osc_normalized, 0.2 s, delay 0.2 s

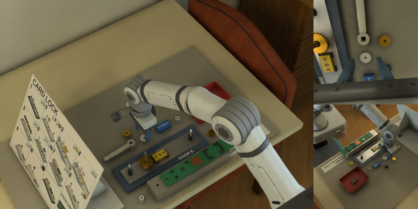R 639 227 839, -1 -1 -100, 99 11 -1, 48. Camera -289 591 2261, 56 -25 -79, -45 -89 -3

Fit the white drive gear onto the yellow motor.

[0.003, 0.000, -0.084, 0.000, 0.000, 0.000, 0.13]
